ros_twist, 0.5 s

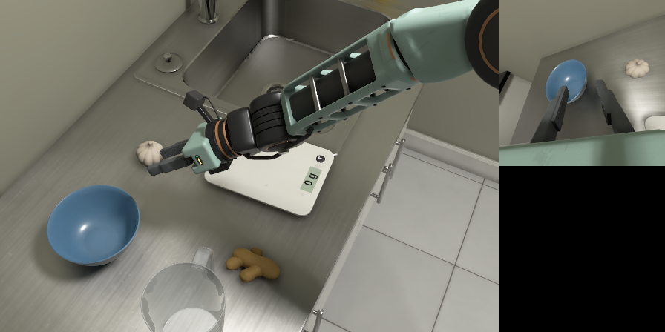R 622 510 150, 31 80 -52, 81 -51 -30, 42. Camera 39 526 875, 58 -18 -79, -29 -96 0

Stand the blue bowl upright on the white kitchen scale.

twist: {linear: {x: 0.030, y: 0.116, z: -0.080}, angular: {x: 0.01, y: 0.11, z: -0.06}}
gripper: {position: 0.042}
